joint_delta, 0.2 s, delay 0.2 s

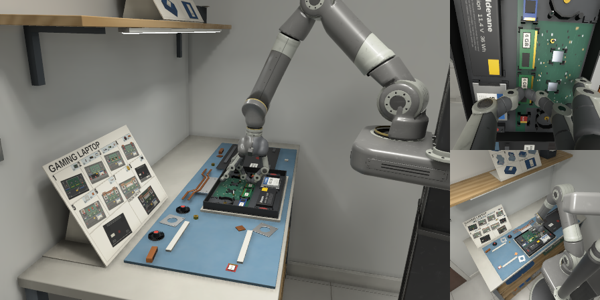R joints 10 41 8 117 -19 25 -12, 531 -20 51, 2 1 -100, 97 24 2, 0, tips 0 -12 175, 30 103 173, 0 8 176, -30 98 175. Torso joints 872. Base. Camera 40 1160 593, 43 -84 -32, -89 -46 2

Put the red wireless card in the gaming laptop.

R501498501500500504498515t500492501i500518486m500510502r500527482 B500500500
